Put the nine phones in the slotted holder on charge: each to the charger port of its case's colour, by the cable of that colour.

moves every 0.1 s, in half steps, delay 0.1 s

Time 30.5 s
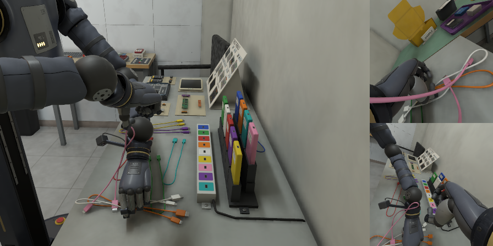C526 R474570402498594535553471580013t517527606i518567608m506543574r490541566l478539560e404522314 L466629388500597477499523597008t517470605i518439608m506457574r490460566l478461560e447576497

hold
R490506502506502500500 Lt499502501
R480512507516506497500 Lt499503501
R474516509526508495500
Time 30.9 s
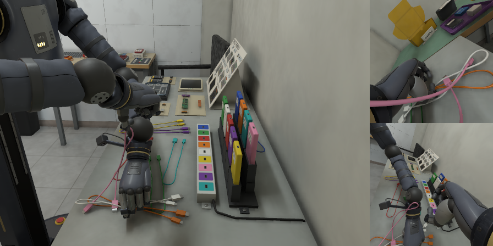C526 R472571402499592540554467577013t517527606i518567608m506543574r490541566l478539560e402522313 L466629388500597477499523597008t517471605i518439608m506457574r490460566l478461560e447576497

R474518509530510493500
R480518507526510493500
R486514506518508495500
R490512506516506495500
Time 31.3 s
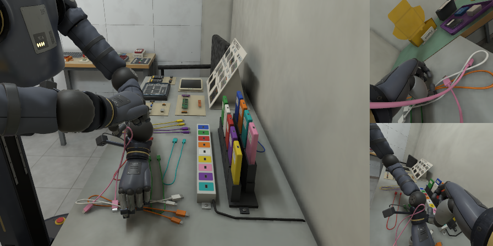C526 R468574405506583556557451566013t517527606i518567608m506543574r490541566l478539560e396521312 L466629387500597477499523597009t517472605i518439608m506457574r490460566l478461560e447576497

R490512506514506496500e486516502 Lt500503501
R492520512512504496500e488532502
R491534520512504498500e492548506
R495536522e496550508 Lt501503501
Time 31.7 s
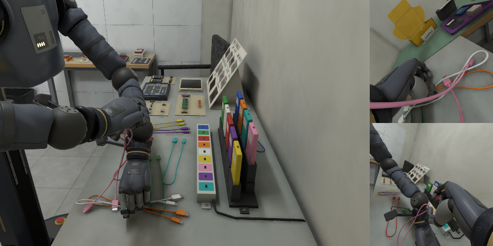C526 R466578407510577563558444559013t517527606i518567608m506543574r490541566l478539560e394527313 L466629388500597478499522597010t517472605i518439608m506457574r490460566l478461560e447576497

R499528520
R502520514
R502514510500500500500 Lt500503501
hold
